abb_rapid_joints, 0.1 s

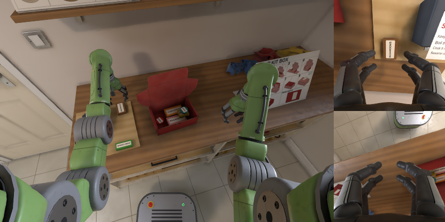R joints 15 -24 96 46 73 -163 -32, 458 -302 171, 0 0 -100, 0 100 0, 32, tips 18 -24 146, 18 24 147, -18 24 147, -18 -24 147. L joints 8 23 50 33 50 -135 -28, 618 276 114, 0 0 -100, -34 94 0, 63, tips 18 40 147, 18 -39 147, -18 -39 147, -18 39 147. Torso joints 756. Base. Head 0 55. Camera 106 0 732, 57 0 -82, 0 -100 0
T_ROB_R: MoveAbsJ [15.4,-24.1,96.2,46.1,73.4,-163.3,-31.8], vmax, fine, tool0;
T_ROB_R: g_MoveTo 32.3;
T_ROB_R: Set_thumb [18.4,-24.0,146.3];
T_ROB_R: Set_index [18.4,24.3,146.6];
T_ROB_R: Set_middle [-18.4,24.4,146.5];
T_ROB_R: Set_ring [-18.4,-24.2,146.5];
T_ROB_L: MoveAbsJ [8.2,23.4,50.1,32.9,50.4,-135.3,-27.8], vmax, fine, tool0;
T_ROB_L: g_MoveTo 62.6;
T_ROB_L: Set_thumb [18.1,39.5,146.7];
T_ROB_L: Set_index [18.4,-39.1,146.6];
T_ROB_L: Set_middle [-18.4,-38.9,146.6];
T_ROB_L: Set_ring [-18.4,39.3,146.7];
Set_torso [756.2];
Set_base [0.0,0.0,0.0];
Set_head [0.0,55.0];

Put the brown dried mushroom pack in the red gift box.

T_ROB_R: MoveAbsJ [15.4,-24.2,95.8,46.5,73.3,-163.2,-32.0], vmax, fine, tool0;
T_ROB_R: g_MoveTo 32.0;
T_ROB_R: Set_thumb [18.4,-23.5,146.5];
T_ROB_R: Set_middle [-18.4,23.7,146.0];
T_ROB_R: Set_ring [-18.4,-23.9,147.0];
T_ROB_L: MoveAbsJ [8.3,23.0,48.1,33.0,47.5,-131.1,-30.7], vmax, fine, tool0;
T_ROB_L: g_MoveTo 62.9;
T_ROB_L: Set_thumb [18.1,39.7,146.7];
T_ROB_L: Set_index [18.4,-39.4,146.7];
T_ROB_L: Set_middle [-18.4,-39.3,146.7];
T_ROB_L: Set_ring [-18.4,39.8,146.7];
Set_torso [757.7];
